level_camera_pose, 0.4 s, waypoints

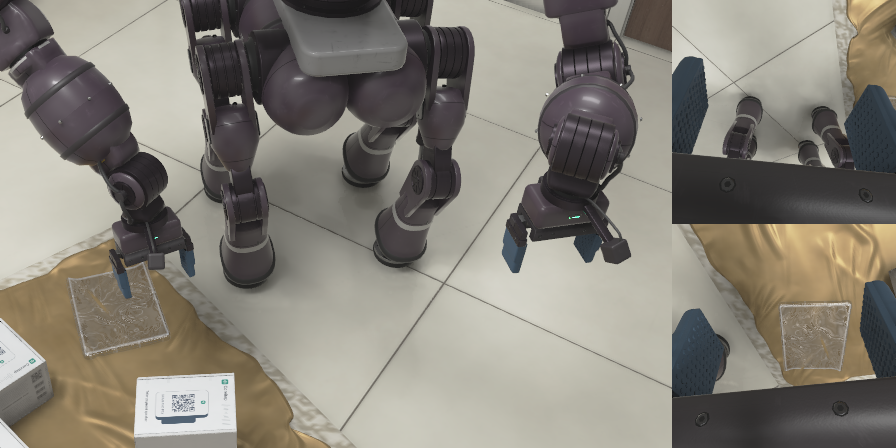R -206 1054 988, 12 98 -17, -88 3 -48, 94. L 341 814 842, 0 100 0, -97 0 -25, 94. Camera 1402, 5 68 73, 100 -7 0
R449764497512598483412503452094 L585703460500600500403500475094

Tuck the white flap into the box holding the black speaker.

done
